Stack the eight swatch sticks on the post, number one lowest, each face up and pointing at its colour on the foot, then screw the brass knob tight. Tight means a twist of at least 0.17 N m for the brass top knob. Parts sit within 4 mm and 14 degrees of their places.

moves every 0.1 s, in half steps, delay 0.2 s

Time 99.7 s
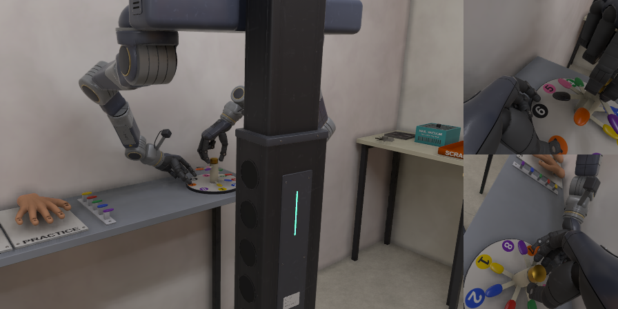C515 R485600602501600500416501446034t516522624i524572626m506571626r490540566l478539559e566566577 L464619605571570491487501401048t517496623i515411624m506457574r490460566l479461560e412529534

R500500500500402500500
R500500500499410502500
R500500500499444502500
R500500500500480500500
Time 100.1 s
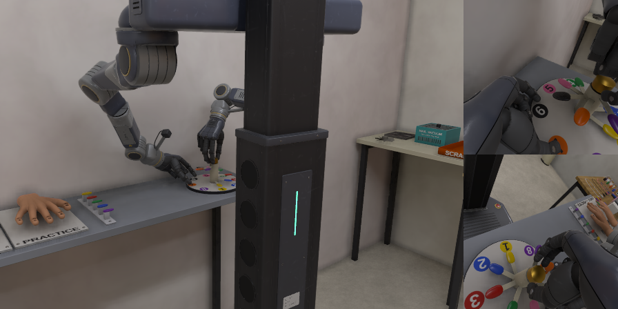C515 R485600602500600500472500404034t516522624i524572626m506571626r490540566l478539559e554555592 L464619605571570491487501401048t517496623i515411624m506457574r490460566l479461560e412529534

Lt496498501i495498499
hold
hold
Lt497498500
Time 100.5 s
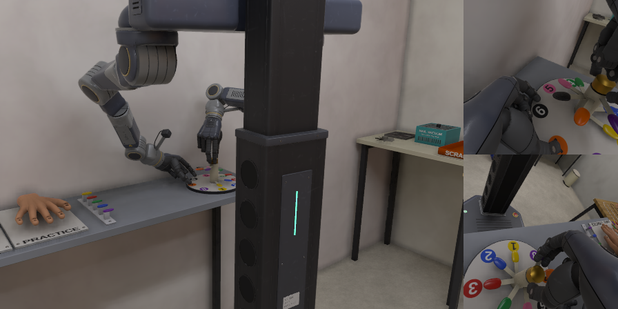C515 R485600602500600500481500402034t516522624i524572626m506571626r490540566l478539559e552553593 L464619605571570491487501401048t517497624i515411624m506457574r490460566l479461560e412529534

R500500500
R501502503 Li495497499
Lt497497500
hold
hold
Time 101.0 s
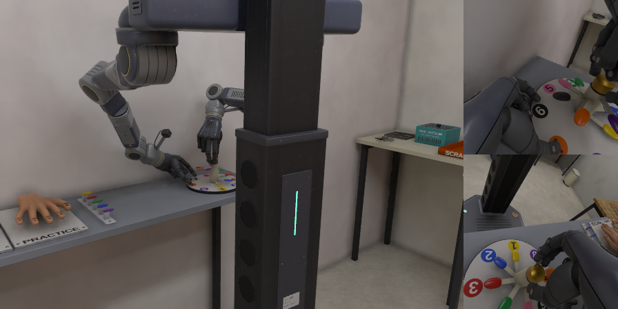C515 R485600602500600500480500402034t516522624i524572626m506571626r490540566l478539559e552553593 L464619605571570491486501401048t517496624i515411624m506457574r490460566l479461560e412529534

Rt499504501i500494500m500495500
R501502498
Ri500494500m500494500
Rt500506500i500494500m500494500
Rt500501500i500494500m500494500
R500500500500508500500i500493499m500499499
